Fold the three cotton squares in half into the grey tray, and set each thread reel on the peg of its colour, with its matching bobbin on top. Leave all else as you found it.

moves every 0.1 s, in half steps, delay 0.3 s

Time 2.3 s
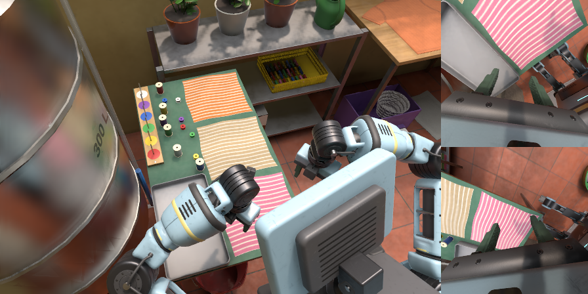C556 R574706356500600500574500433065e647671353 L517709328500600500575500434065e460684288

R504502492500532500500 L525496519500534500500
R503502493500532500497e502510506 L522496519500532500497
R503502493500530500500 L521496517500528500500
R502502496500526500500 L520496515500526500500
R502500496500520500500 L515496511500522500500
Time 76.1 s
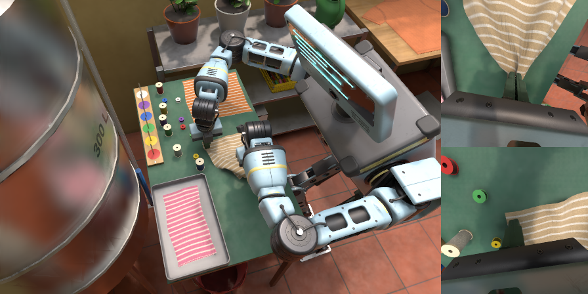C556 R493746416500600500597500526000e518687488 L533734381500600500596500527002e550684307

hold
hold
hold
hold
R500488500500496500510
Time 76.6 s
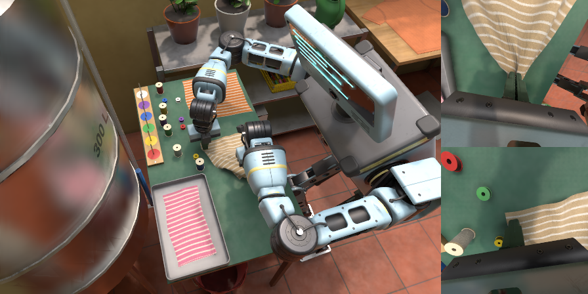C556 R492746416500600500597500526000e517687487 L533734381500600500596500527002e550684307

R501476502500494500514
R509476503498494501500
R519484506498494501513
R532488507
R544492508500500500513
R553494510
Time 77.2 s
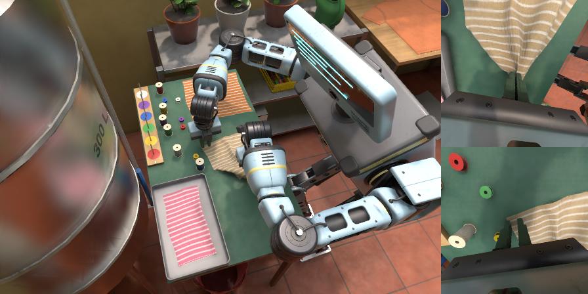C556 R494741416500600500595501530027e518685489 L533734381501600500596499527002e550684306

R557496512499498498514
R557498512
R556500510502500499505
R548506510e506498513
R540514509e506498513
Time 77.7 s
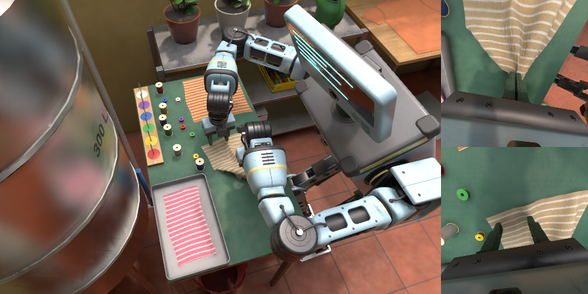C556 R508740419500600499595501532054e521685495 L533734381501600500596499527002e550684306

R532520507
R522520507
R512514504
R503504501500500500503
hold
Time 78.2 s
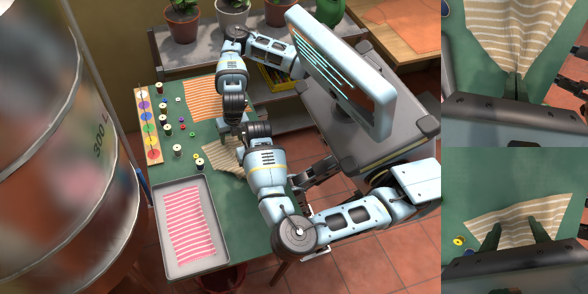C556 R519744421500600500595500531058e522686498 L533734381501600500596499527002e550684307

R500498500
hold
hold
hold
R500502500
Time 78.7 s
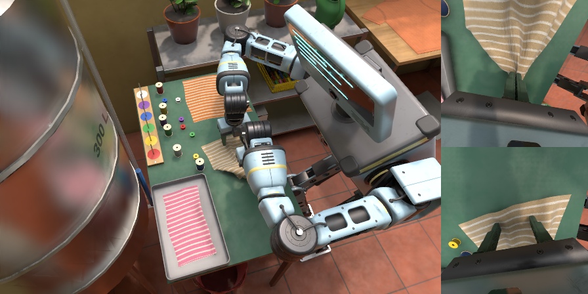C556 R519744422500600500595500531061e523686498 L533734381501600500596499527002e550684307

R500508500
R500512500
R500512500
R500510500500500500497
R500508500
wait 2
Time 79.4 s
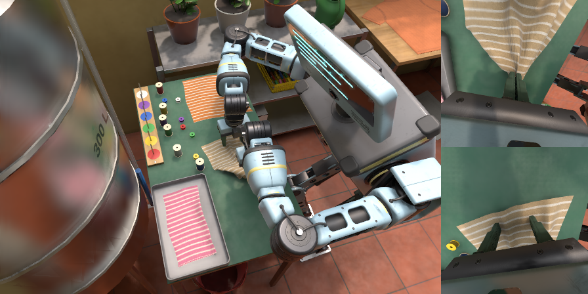C556 R519746422500600500595500531061e522687498 L533734381501600500596499527002e550684307

hold
hold
R500506500
hold
hold
R500506500499500498496
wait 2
R503508501
R503508501500500500496
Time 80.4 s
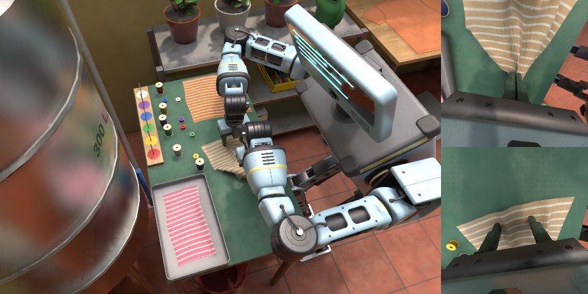C556 R519746421500600500595500531055e523687498 L533734381501600500596499527002e550684307

hold
R500506500
hold
R500506500500500500497
R500506500500500500497
hold
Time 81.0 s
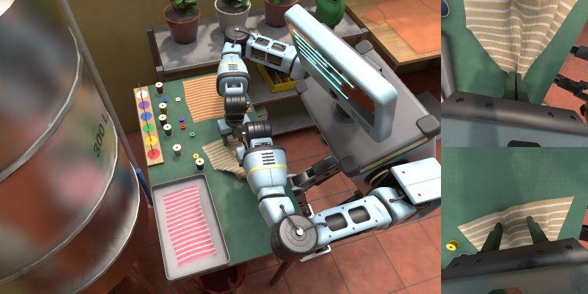C556 R519746421500600500595500531051e523687498 L533734381501600500596499527002e550684307

hold
R500508500500500500495
hold
R500506500
hold
R500506500499500498496
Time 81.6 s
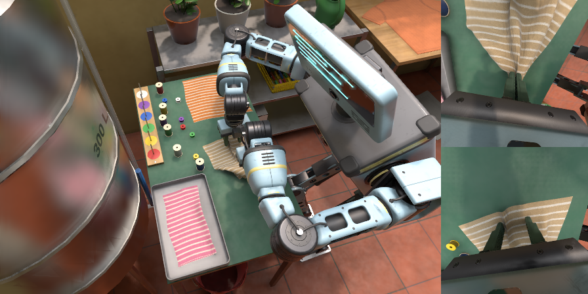C556 R519746421500600500595500531045e522687498 L533734381500600500596500527002e550684307

hold
hold
hold
R500508500500500500497
hold
hold
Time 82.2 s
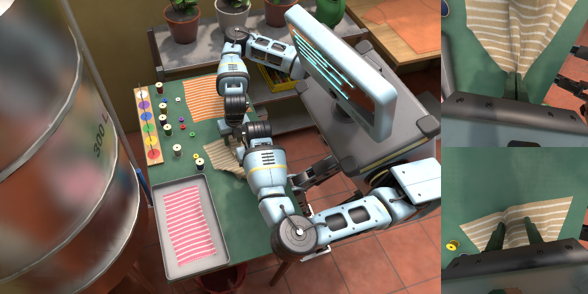C556 R519746421500600499595500531041e523687498 L533734381501600500596499527002e550684307

R501506502
R501506502500500500495
hold
hold
R500508500
R500508500500500500496
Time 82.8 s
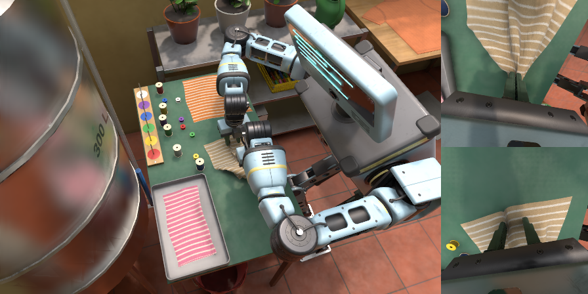C556 R519746421500600500595501531034e523687498 L533734381501600500596499527002e550684307

R500506500
hold
hold
R500506500500500500496
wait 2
R500508500
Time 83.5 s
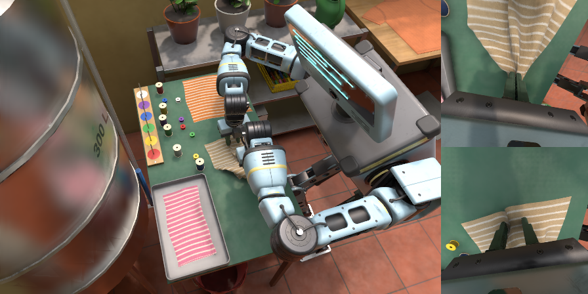C556 R519746421500600500595501531027e523687498 L533734381501600500596500527002e550684307

R500508500500500500496
R500506500
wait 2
R498506501499500498496
hold
R500508500
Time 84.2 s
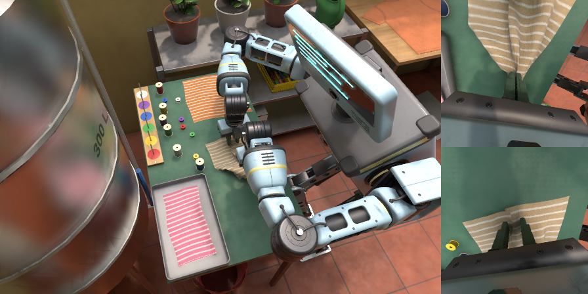C556 R519746421500600500595501531024e522687498 L533734381501600500596499527002e550684307

hold
R500506500500498500497
hold
hold
R501508502
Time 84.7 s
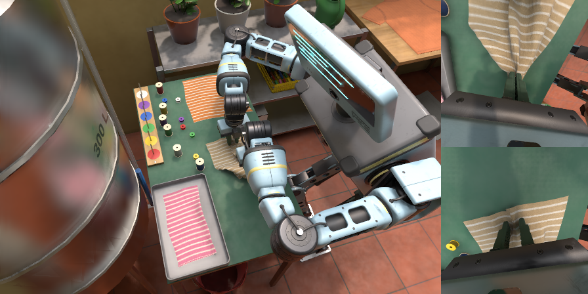C556 R519746421500600499595500531018e523688498 L533734381500600500596500527002e550684307

R501508502502500499495
hold
R500506500
hold
R500506500500500500497
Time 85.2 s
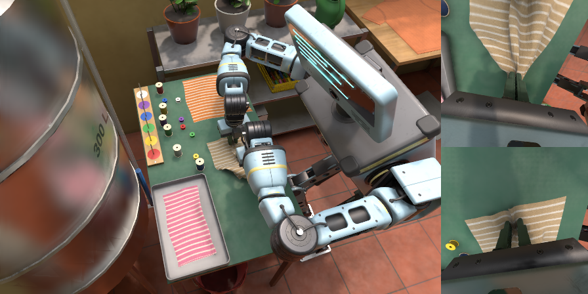C556 R519746421500600500595500532013e522688498 L533734381501600500596500527002e550684307

hold
R501508502
hold
R501506502499500498497
hold
R500508500500500500504
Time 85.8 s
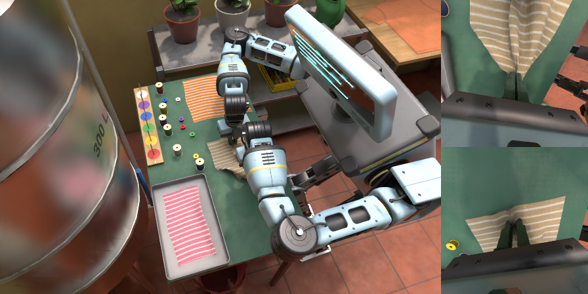C556 R519746421499600500595501532010e522688498 L533734381501600500596500527002e550684307

hold
R501506502502500499495
hold
hold
R501508502
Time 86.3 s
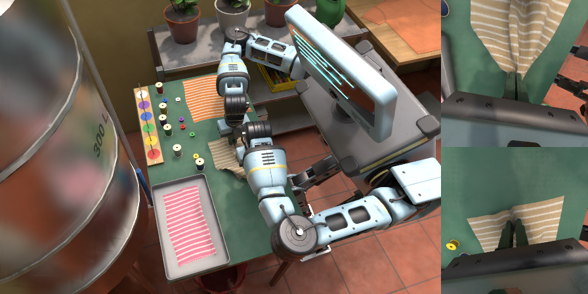C556 R519746421500600500595500531007e522688498 L533734381501600500596499527002e550684307

hold
hold
hold
R501506502
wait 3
R501508502
hold
hold
R501500502 L499498498
R504492502 L499494498
R503482501500502500500 L499490498500498500500
R503474501 L499488496
R501468502500502500500 L498484494500496500500
R501462502 L498480494
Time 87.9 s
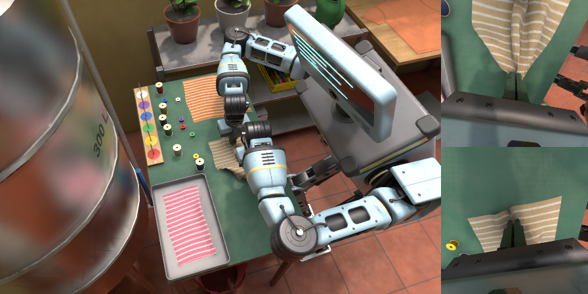C556 R519745422500600500595500531002e523687498 L533734381501600500596499527002e550684306

R500458500500502500500 L499476491
R501456497 L498474489
R500454493 L497468488
R499454491 L498464487
R498454489e497472488 L500462486e504488495
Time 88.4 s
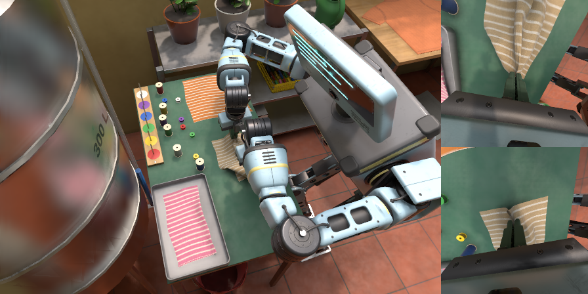C556 R520735422500600500596500529002e523682498 L533728379500600500596500529002e551681305

R498454487499502498500e496472483 L499462484e507478488
R498458482e495478482 L498466482e507472485
R496462481e493478476 L499468481
R496470481 L498472480498500501500
R496478481501502502500 L496478476
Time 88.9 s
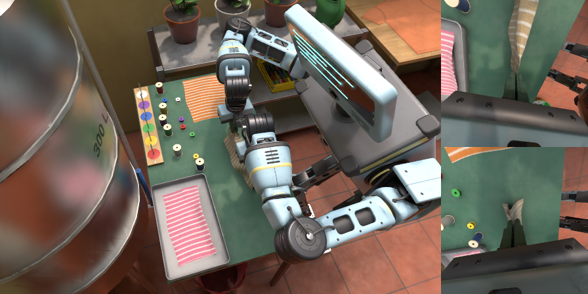C556 R519722419500600499596500529002e522676494 L532718375500600500596500529002e553675302

R495482479 L495482475499502503500
R495482475 L494484473e516482477
R494484470499500503500 L492484471e520470476
R491486470 L490484468e519478478
R490486468 L489486466499500503500
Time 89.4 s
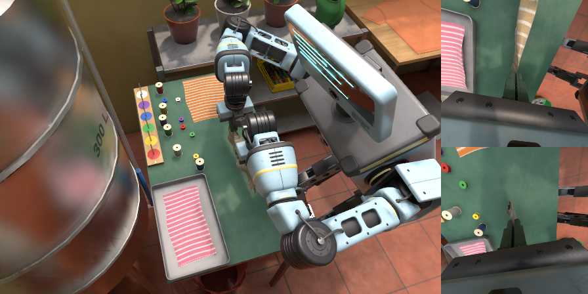C556 R518715413500600500596500528002e520672488 L531711368499600500596501528002e556671297

R490486464498500501500 L488488462
R489488459499500503500 L489488459
R487490456499500503500 L486488459498500501500
R486492454499500503500 L485490457
R486492454 L484492455499500503500
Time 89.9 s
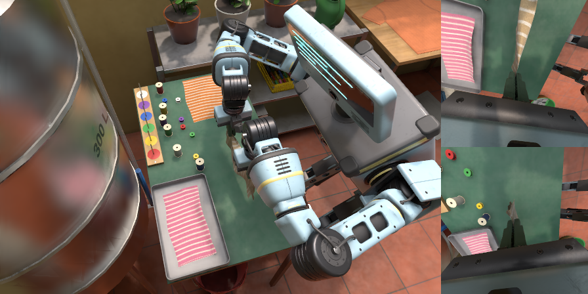C556 R516711404498600499596502528002e517669478 L529708359498600500596502528002e561669290

R486494454 L484494453499500503500
R487496456499502503500e497488461 L484494455
R487498460 L486496461498500501500
R489498466497500502500 L490498468e516498481
R491500472 L492500474e516492484
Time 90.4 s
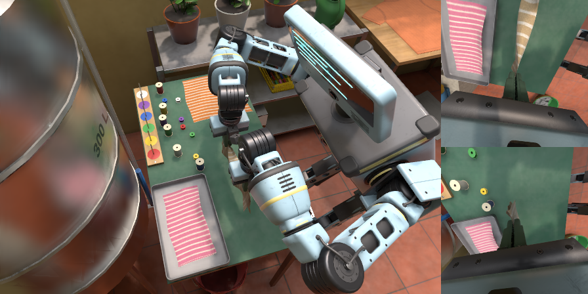C556 R512709391497600499596503528002e515667466 L525705346496600499596504528002e566670283

R493498478 L491498480e514490488
R497500488 L495498489e507492495
hold
hold
R500500500
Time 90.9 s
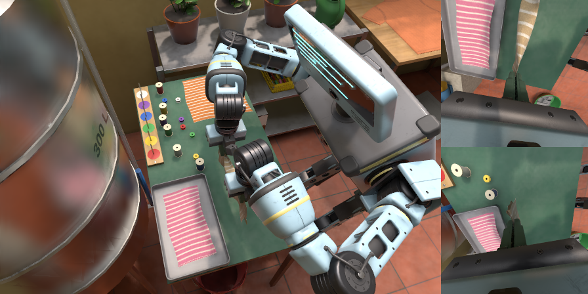C556 R509708383496600498596505527002e515666460 L522705339496600499596505528002e569668280

hold
L500500500501500502500
hold
hold
hold
